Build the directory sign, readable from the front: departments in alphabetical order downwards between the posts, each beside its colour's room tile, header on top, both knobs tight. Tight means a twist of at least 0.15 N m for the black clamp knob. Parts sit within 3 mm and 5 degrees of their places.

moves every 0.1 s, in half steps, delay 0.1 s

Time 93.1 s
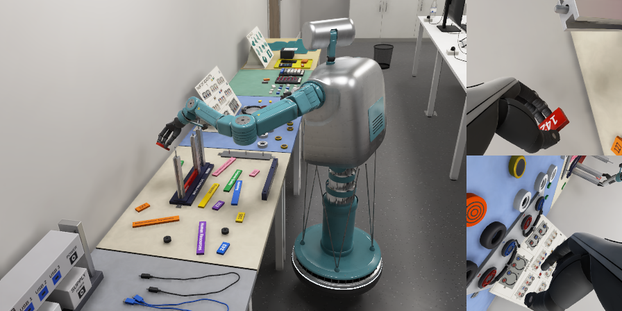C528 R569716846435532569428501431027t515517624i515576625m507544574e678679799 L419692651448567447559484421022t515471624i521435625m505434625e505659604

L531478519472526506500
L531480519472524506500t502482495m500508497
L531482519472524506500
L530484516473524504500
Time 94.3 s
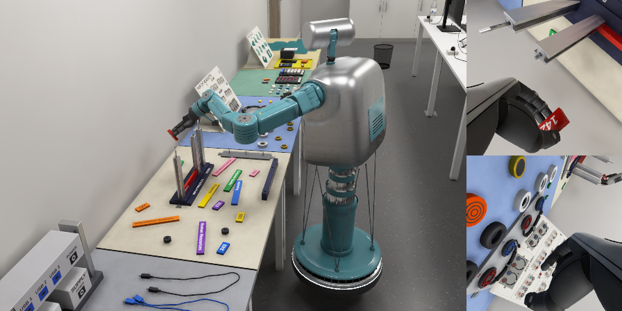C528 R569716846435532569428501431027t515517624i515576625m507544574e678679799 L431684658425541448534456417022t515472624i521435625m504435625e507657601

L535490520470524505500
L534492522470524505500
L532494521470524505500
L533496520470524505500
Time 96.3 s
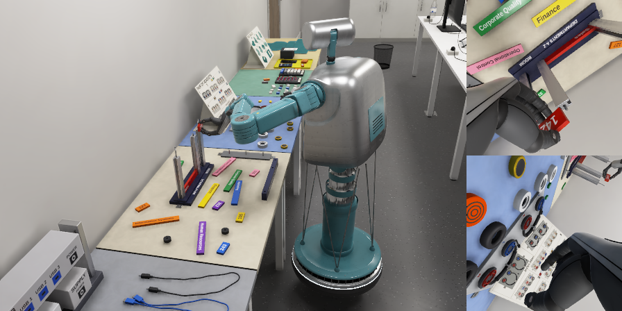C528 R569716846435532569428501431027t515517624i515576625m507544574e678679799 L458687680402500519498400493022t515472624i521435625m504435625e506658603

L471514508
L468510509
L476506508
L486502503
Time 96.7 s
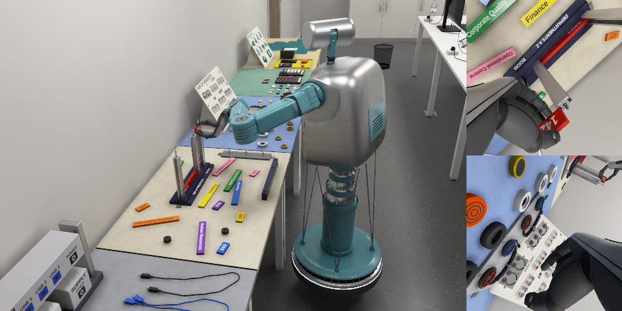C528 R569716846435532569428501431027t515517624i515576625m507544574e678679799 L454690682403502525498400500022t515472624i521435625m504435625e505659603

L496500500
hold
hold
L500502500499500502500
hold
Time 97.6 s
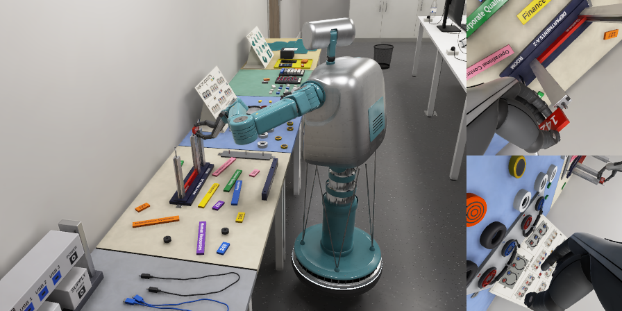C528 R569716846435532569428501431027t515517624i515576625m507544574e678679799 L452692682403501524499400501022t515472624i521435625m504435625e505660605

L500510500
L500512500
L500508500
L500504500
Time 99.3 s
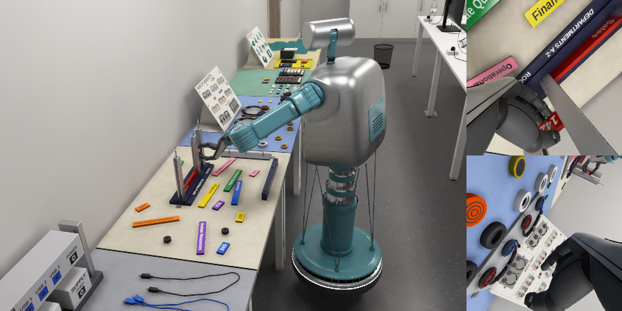C528 R569716846435532569428501431027t515517624i515576625m507544574e678679799 L452721682403501524500400501022t515472624i521435625m504435625e505671609

L501526498
hold
L500502500
hold
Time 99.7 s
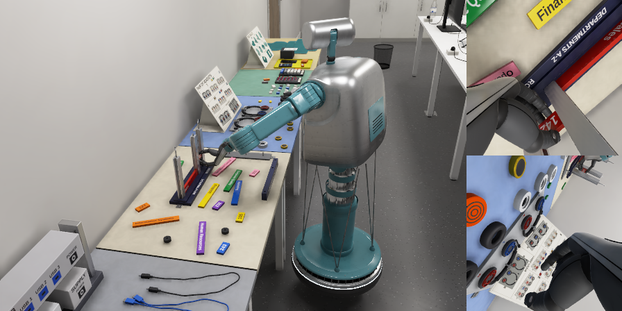C528 R569716846435532569428501431027t515517624i515576625m507544574e678679799 L452727682403501525499400501022t515472624i521435625m504435625e505673610

Lt500486496i500509497m500506497
L500500500t500495499i500503499m500502499
L500502500t500501500i500499500m500499500
Lt500501500i500499500m500499500
L500502500499500497500t500501500i500498500m500498500
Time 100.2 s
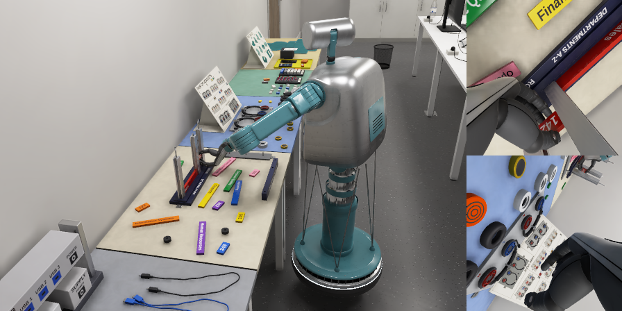C528 R569716846435532569428501431027t515517624i515576625m507544574e678679799 L452727682403501524499400501024t515473625i521434625m504434625e505673610

L497502501497500486500t500502500i500498500m500498500
L493504502493500474500t500503500i500497500m500497500
L491506501492500467500
L492506503491500464500
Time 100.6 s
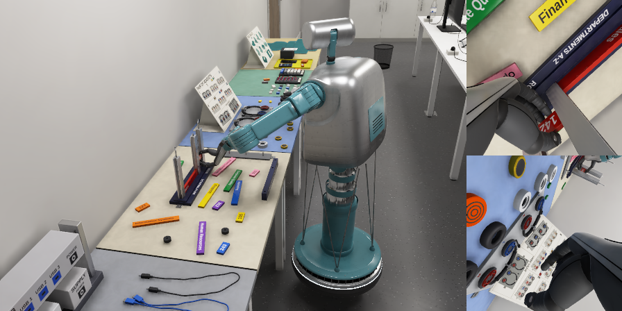C528 R569716846435532569428501431027t515517624i515576625m507544574e678679799 L451728682404511524489401504029t515476625i521432625m504431625e504672611

L493508502491500464500
L492510503492500467500
L492510503492500467500
L493510502490500466500
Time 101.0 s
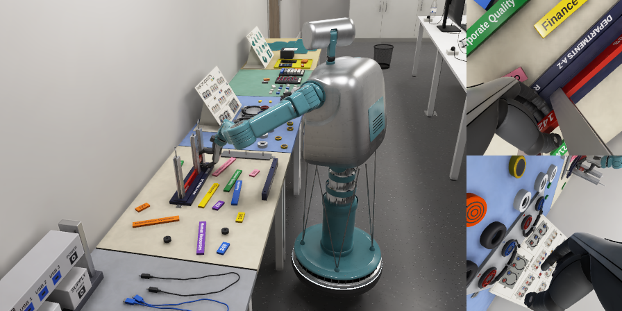C528 R569716846435532569428501431027t515517624i515576625m507544574e678679799 L450731683410537523465407510032t515477625i521430625m504430625e502669613

L493510502492500467500
L496510500494500472500
L502506501
L509502499500500496500
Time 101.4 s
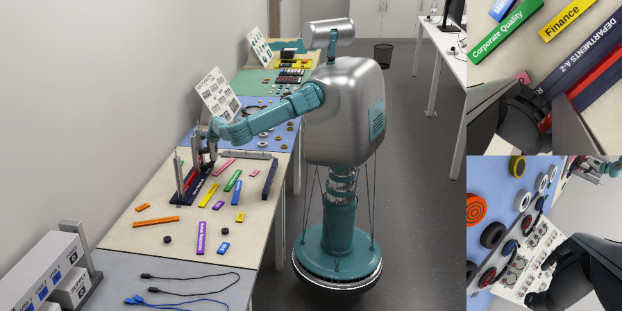C528 R569716846435532569428501431027t515517624i515576625m507544574e678679799 L449734683421558520444419515032t515477625i521430625m504430625e500668618

L512500496
L515498495m500501500
L529494492
L547488489
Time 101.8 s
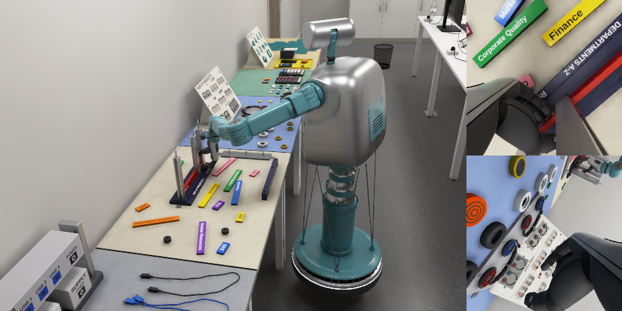C528 R569716846435532569428501431027t515517624i515576625m507544574e678679799 L451734682422560520442420516032t515477625i521430625m504430625e500667617

L558484484t500499500m500499500
L553484485m500499500
L532492491
L512498498
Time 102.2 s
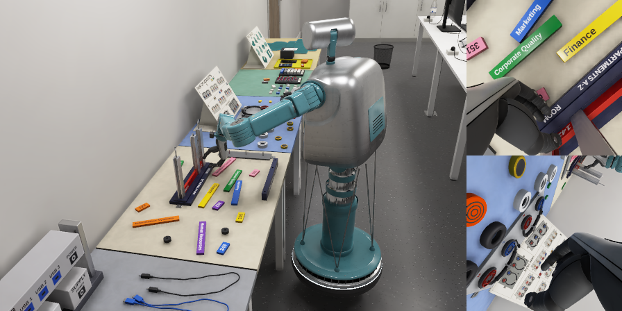C528 R569716846435532569428501431027t515517624i515576625m507544574e678679799 L462731680422559520443420515032t515477625i521430625m504430625e502666611

L502500501
hold
L500498500499500497500t500503500i500498500m500498500
L502498501497502492500t500504500i500497500m500497500
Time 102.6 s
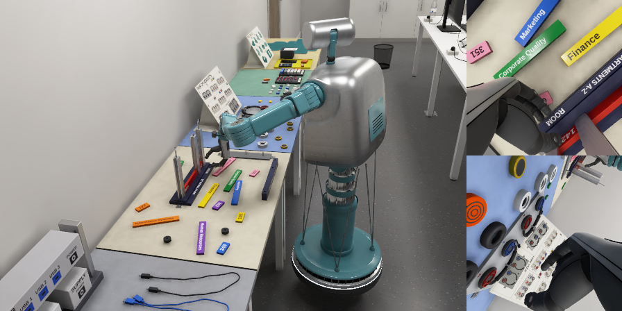C528 R569716846435532569428501431027t515517624i515576625m507544574e678679799 L464731679422559520443420516032t515476625i521430625m504430625e503665611

L506498500493506484500i500497500
L522498498489508474500
L541496495486508469500
L559496493486508469500e492488510
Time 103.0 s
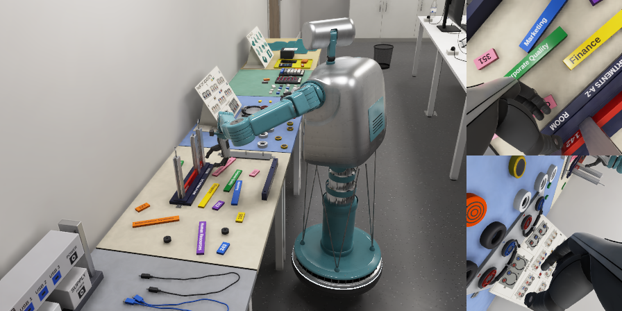C528 R569716846435532569428501431027t515517624i515576625m507544574e678679799 L466731679430569519435428521038t515480625i521427625m504427625e502665612

L572498492487510467500e494492509
L583500492487510467500
L589502492485510466500
L592504489485508466500
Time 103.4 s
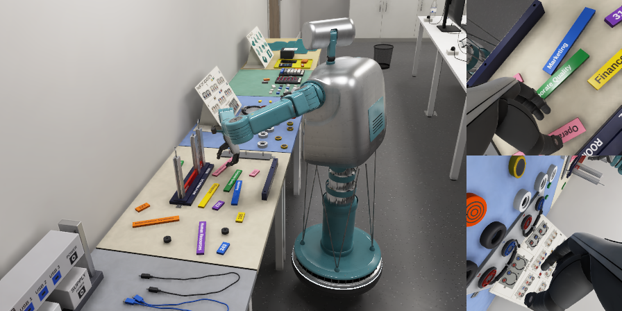C528 R569716846435532569428501431027t515517624i515576625m507544574e678679799 L482731677450585516421447532038t515480625i521427625m504427625e501664614

L591504488485508466500
L584506490485510466500
L576508493485510466500
L562512495487508467500
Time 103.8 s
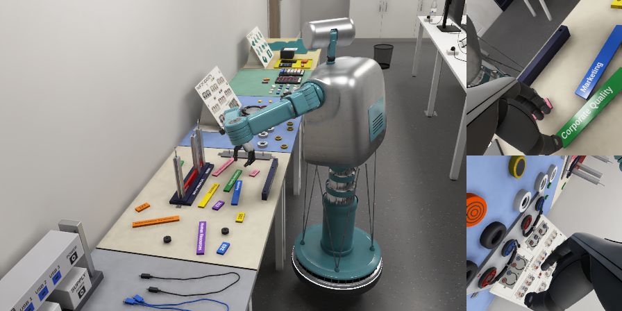C528 R569716846435532569428501431027t515517624i515576625m507544574e678679799 L502732675473596509414472543038t515480625i521427625m504427625e500666616

L549514496487508467500
L529514497488508471500
L515514500491506479500
L506508500496504488500
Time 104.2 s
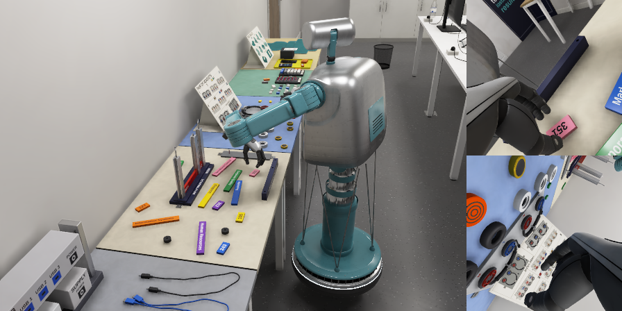C528 R569716846435532569428501431027t515517624i515576625m507544574e678679799 L513735674496600501413496550038t515480625i521427625m504427625e499671621

L500502500
hold
hold
L500510500
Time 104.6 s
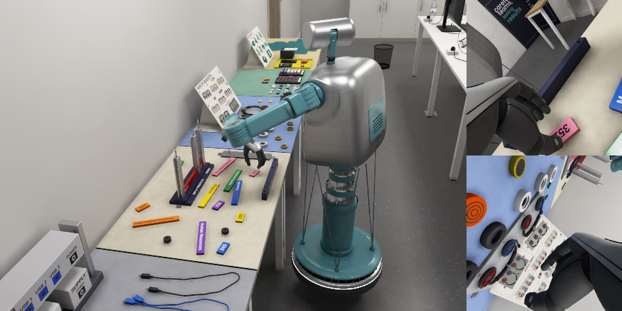C528 R569716846435532569428501431027t515517624i515576625m507544574e678679799 L514736674502600499414502551038t515480625i521427625m504427625e499672623

L500522500
L500534500
L500540500499498502500e501510509
L499536502
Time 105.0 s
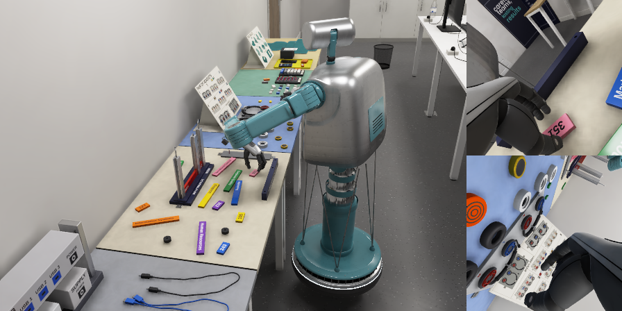C528 R569716846435532569428501431027t515517624i515576625m507544574e678679799 L514741674501600499414502551038t515480625i521427625m504427625e500673624

L499526502
L500516500
hold
hold
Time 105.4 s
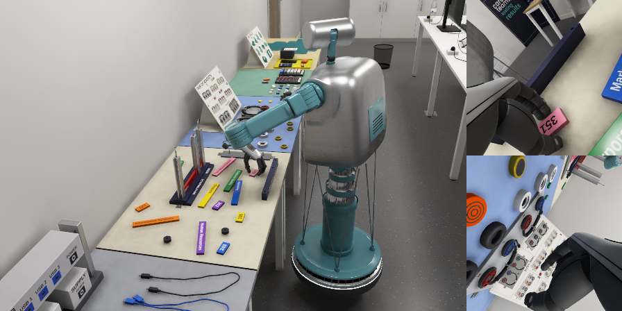C528 R570716846435532569428501431027t515517624i515576625m507544574e678679799 L514746674500600499414501550038t515480625i521427625m504427625e500675625

hold
Lt500494500i500505500m500505500
hold
Li500505500m500505500
Lt500494500i500505500m500505500
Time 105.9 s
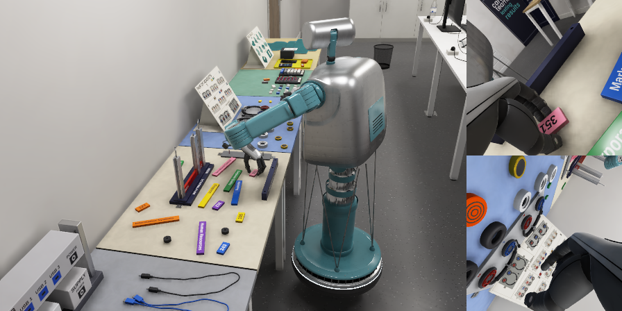C528 R569716846435532569428501431027t515517624i515576625m507544574e678679799 L514746674500600499414500550032t515478625i521431625m504431625e500675625

Lt501494500i500505500m500505500
Lt501494500i500505500m500505500
Lt500497499i500505500m500505500
Lt501493498i500503499m500501499
Lt501485496i500507497m500502498
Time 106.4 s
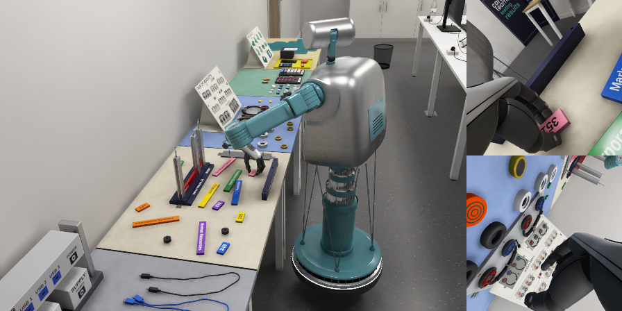C528 R570716846435532569428501431027t515517624i515576625m507544574e678679799 L514746674500600499414500550025t515476625i521436626m504436626e500675625

Lt502478494i499510496m500504498
L501496498t502477494i499511496m500505498
L503482499t502479494m500506498
L500466500502500501500i500512496
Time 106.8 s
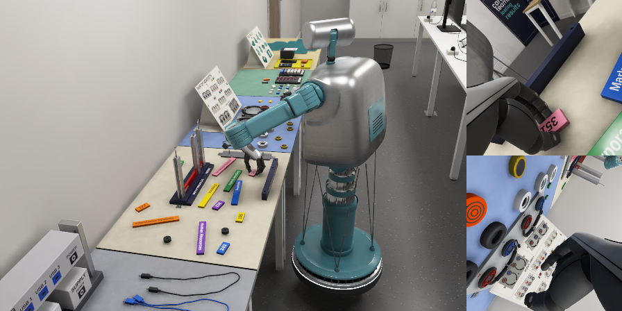C528 R569716846435532569428501431027t515517624i515576625m507544574e678679799 L514746674500600499414501550022t515473624i521436625m504436625e500675625

L495454502501500503500
L482452508505498510500
L466458515510496523500
L454464518514496531500
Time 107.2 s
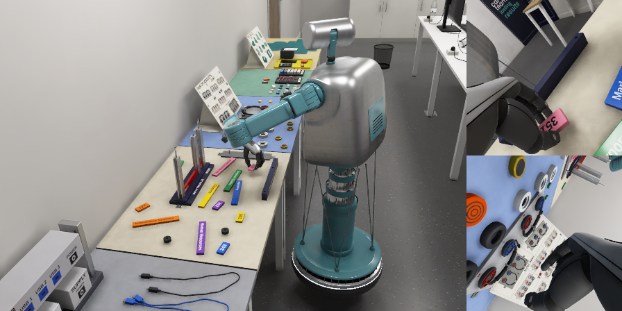C528 R569716846435532569428501431027t515517624i515576625m507544574e678679799 L512737675497600501413497550022t515473624i522436625m504436625e499671623

L450468517514496536500
L449470514514494536500
L450470512514494536500
L451472509514496536500
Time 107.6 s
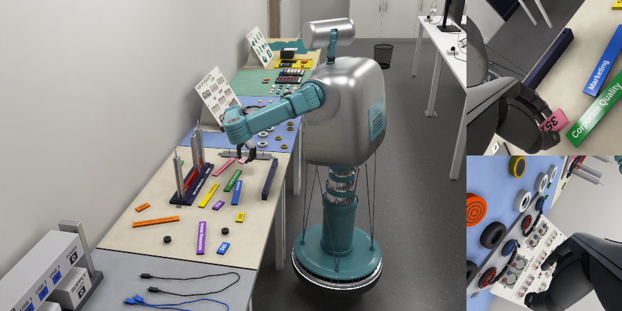C528 R569716846435532569428501431027t515517624i515576625m507544574e678679799 L501730679472595510416471545022t515473624i522436625m504436625e499666619

L452470507516496536500
L453470505517494534500
L454470503515494534500
L456468502514496536500
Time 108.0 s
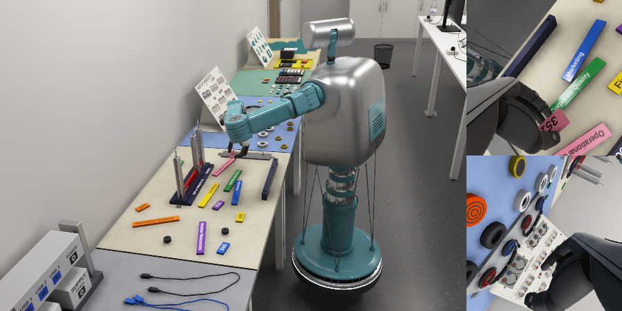C528 R569716846435532569428501431027t515517624i515576625m507544574e678679799 L490723680448583519425445537022t515473624i522436625m504436625e500663615

L457466500514496536500
L455464499514494536500
L456464498514494536500
L458462498516496536500
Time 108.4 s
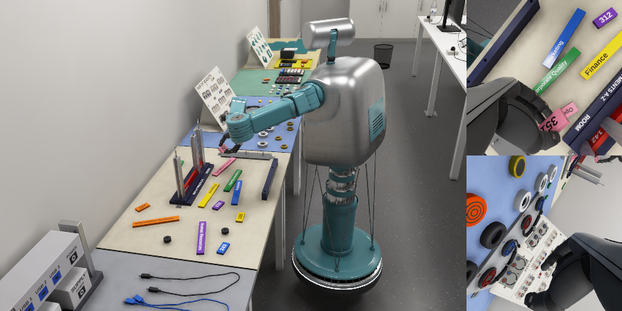C528 R569716846435532569428501431027t515517624i515576625m507544574e678679799 L480715681428565524441424528022t515473624i522436625m504436625e502660610

L460460497517496534500
L462458498515494534500
L462456498514494536500
L461454500514496536500
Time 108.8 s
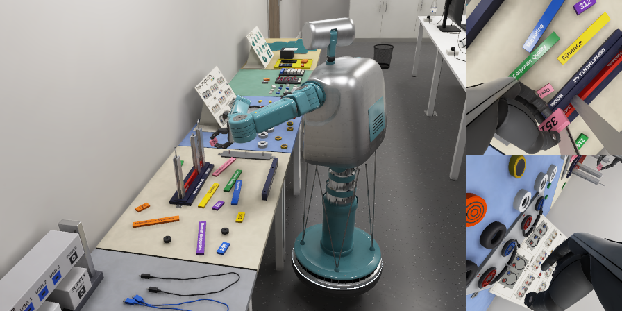C528 R569716846435532569428501431027t515517624i515576625m507544574e678679799 L470705680413541527462409517022t515473624i522436625m504436625e504658605

L461452500514496536500
L465450501514494536500
L466450504515494534500
L464464505511496526500e500494496
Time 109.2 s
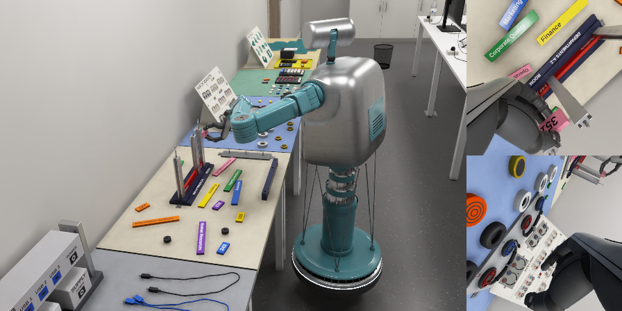C528 R569716846435532569428501431027t515517624i515576625m507544574e678679799 L462694680405514526487401506022t515473624i522436625m504436625e506658603

L463490507
L467506508
L474508507500500500500
L481506503
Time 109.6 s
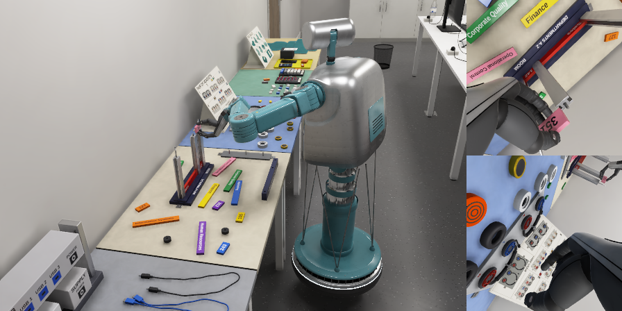C528 R569716846435532569428501431027t515517624i515576625m507544574e678679799 L454690682403502525498400501022t515473624i522436625m504436625e505657604

hold
L497502501
hold
hold
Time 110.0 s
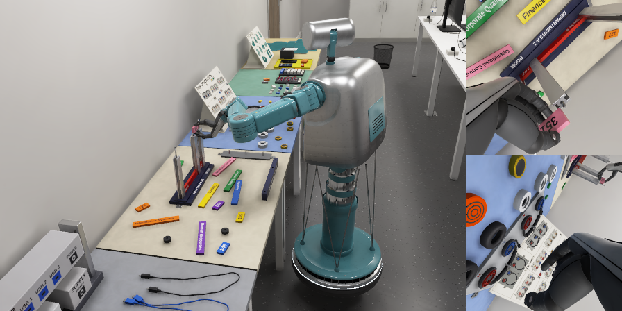C528 R569716846435532569428501431027t515517624i515576625m507544574e678679799 L452691682403502525498400501022t515473624i522436625m504436625e504658605

L502502501
L504504501500502500500
L504506500
L501508498
L500510500
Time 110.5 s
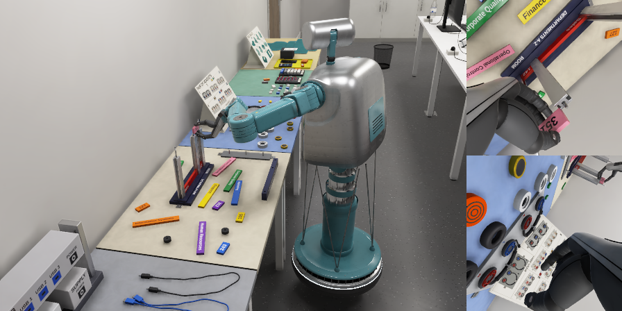C528 R569716846435532569428501431027t515517624i515576625m507544574e678679799 L452691683403502526498400501022t515473624i522436625m504436625e505658604

L500512500
L500510500i499513496m501507497
L500510500
L500508500
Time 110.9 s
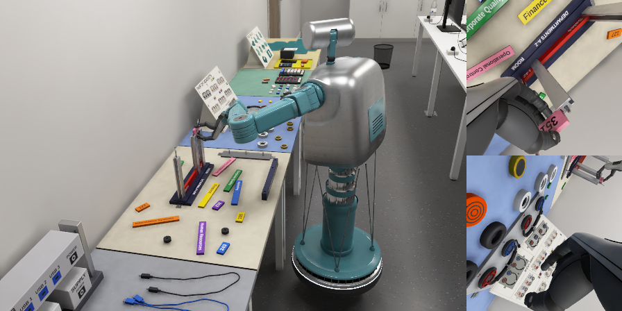C528 R569716846435532569428501431027t515517624i515576625m507544574e678679799 L452694682403502526498400501022t515473624i522436625m504436625e505659604

hold
hold
hold
L500518500
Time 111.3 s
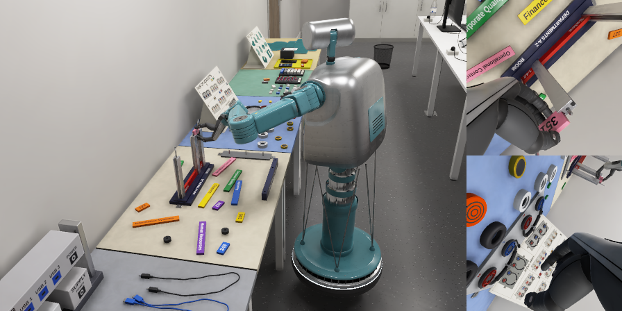C528 R569716846435532569428501431027t515517624i515576625m507544574e678679799 L452695682403502526498400501022t515473624i521436625m505436625e505659605

L500538500
L500556500
L500566500
L500572500
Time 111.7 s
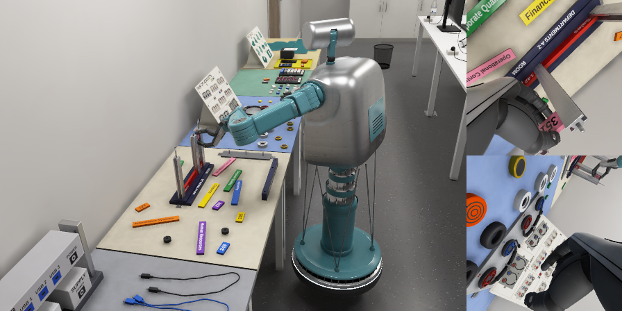C528 R569716846435532569428501431027t515517624i515576625m507544574e678679799 L452703682403502526498400501022t515473624i521436625m505436625e505662605

L501574498
L500572500
L500570500
L502560501
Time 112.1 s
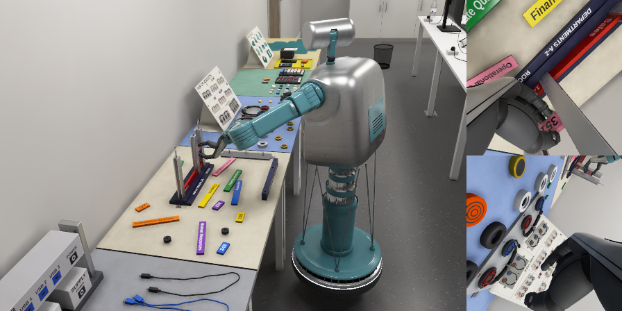C528 R569716846435532569428501431027t515517624i515576625m507544574e678679799 L452719682403502526499400501022t515473624i521436625m505436625e505668608

L503546499
L503526499
L500510500
hold
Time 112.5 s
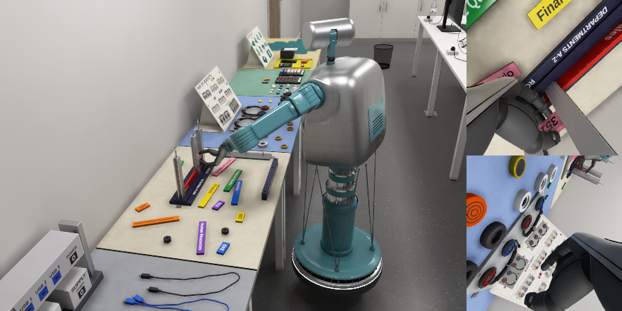C528 R569716846435532569428501431027t515517624i515576625m507544574e678679799 L452727682403502526499400501022t515473624i521436625m505436625e505672610

L500500500
Lt502485496i499510497m500505498
L500500500t501495499i500503499m500502499
L500502500t500501500i500499500m500499500
Lt500501500i500499500m500499500
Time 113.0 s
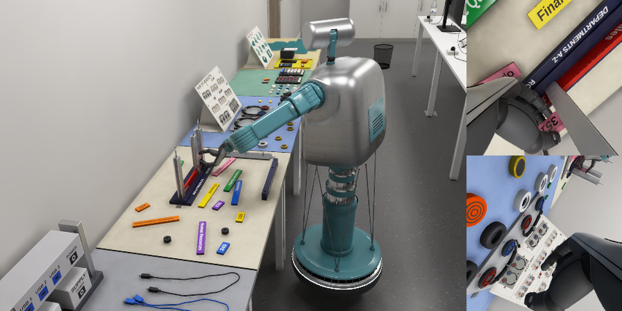C528 R569716846435532569428501431027t515517624i515576625m507544574e678679799 L452727682403502526498400501023t515474624i521436625m505436625e505672610

L500502500499500497500t500501500i500498500m500498500
L496498500494500487500t500502500i500498500m500498500
L493494502493500474500t500503500i500497500m500497500e490472505
L493494502492500467500t500502500i500498500
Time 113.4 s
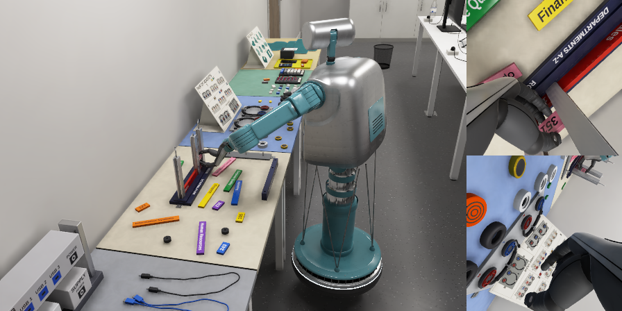C528 R569716846435532569428501431027t515517624i515576625m507544574e678679799 L452728682404506526495400503027t515476624i521433625m505433625e504671610

L493498502492500467500i500499500
L497502501493500474500
L500502500496500483500
L505504498497500490500
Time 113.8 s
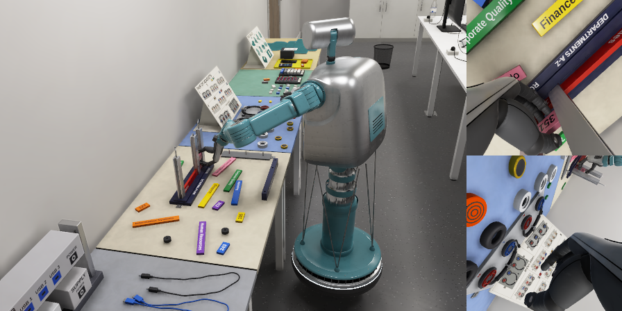C528 R569716846435532569428501431027t515517624i515576625m507544574e678679799 L451728683407529525472404508031t515477624i521431625m505431625e502666611

L510506497
L510506497
L512504496
L529496492
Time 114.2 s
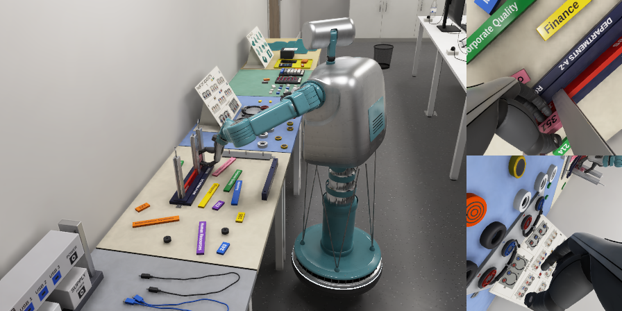C528 R569716846435532569428501431027t515517624i515576625m507544574e678679799 L452729682409533524468406509031t515477624i521431625m505431625e502666611

L548490487t500499500i500499500
L557484486m500499500
L553484486
L533490492
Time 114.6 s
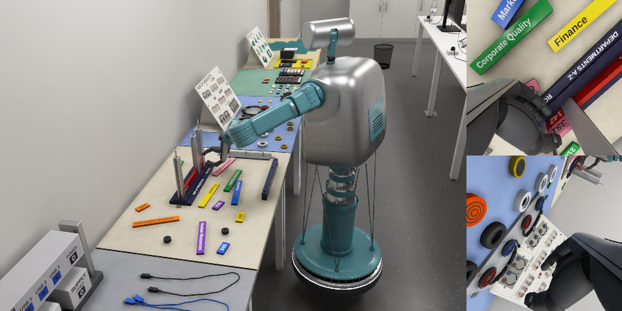C528 R569716846435532569428501431027t515517624i515576625m507544574e678679799 L461728680409533524468406509031t515477624i521431625m505431625e504665608

hold
hold
hold
L501500498505492498500t500503500i500496500m500497500
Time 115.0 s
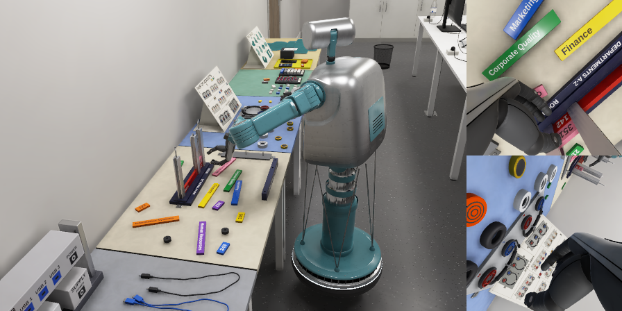C528 R569716846435532569428501431027t515517624i515576625m507544574e678679799 L465726679409533524469406509032t515477624i521430625m504430625e505665606

L502502494512484496500
L504502489517476496500
L504502484519472495500
L503502475520470493500
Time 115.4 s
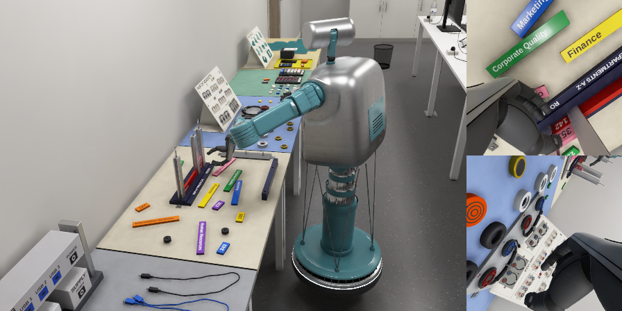C528 R569716846435532569428501431027t515517624i515576625m507544574e678679799 L466727677407533517466406499037t515479624i521427625m504427625e505665605

L504504467521468491500
L507502462523468492500
L507502455522468494500
L506502451522470494500
